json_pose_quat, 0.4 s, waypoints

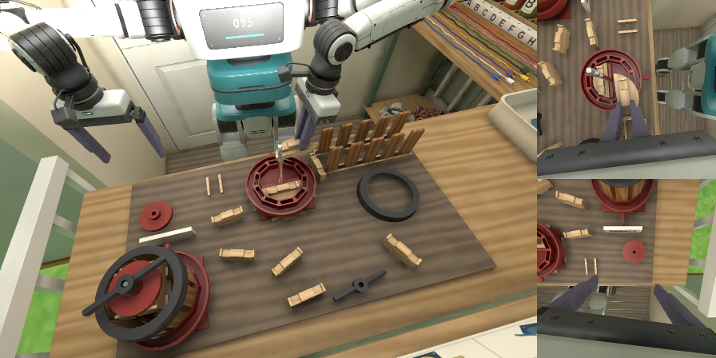R 400 -301 219, 0 0 -100, 0 -100 0, 128. L 365 124 167, 4 -18 -98, -98 -22 0, 17. Base. Camera 797 26 664, -54 0 -84, 8 100 -5
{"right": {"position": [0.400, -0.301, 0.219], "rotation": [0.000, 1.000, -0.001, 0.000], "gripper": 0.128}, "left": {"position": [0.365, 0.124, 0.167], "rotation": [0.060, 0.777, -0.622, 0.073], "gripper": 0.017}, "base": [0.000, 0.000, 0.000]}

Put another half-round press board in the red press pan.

{"right": {"rotation": [-0.001, 1.000, -0.001, 0.000]}, "left": {"position": [0.388, 0.078, 0.117], "rotation": [0.065, 0.755, -0.648, 0.075], "gripper": 0.000}}
